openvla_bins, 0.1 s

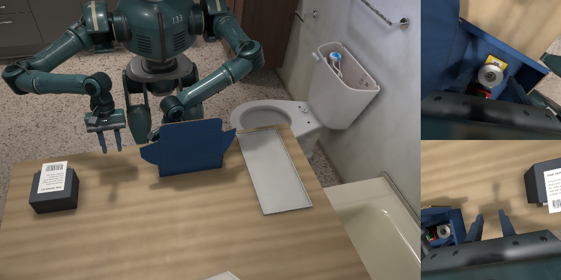R -310 25 996, 4 87 49, -98 14 -17, 34. L -124 37 1125, -3 65 76, -46 -68 57, 76. Base. Camera 924, 4 -65 -75

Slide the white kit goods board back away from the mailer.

128 128 128 128 128 128 79 131 116 117 128 126 126 176 128 128 128
